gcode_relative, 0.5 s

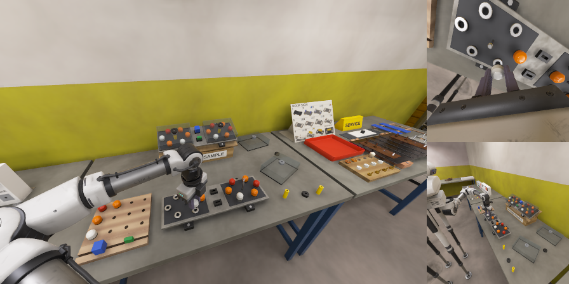R 602 -56 95, 1 0 -100, 64 -76 0, 26. Base. Camera 256 -26 582, 81 -25 -53, -29 -96 0

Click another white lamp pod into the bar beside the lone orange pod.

G91 G1 X0.5 Y0.5 Z-20.5 A0.0 B0.0 C0.0 S16.3
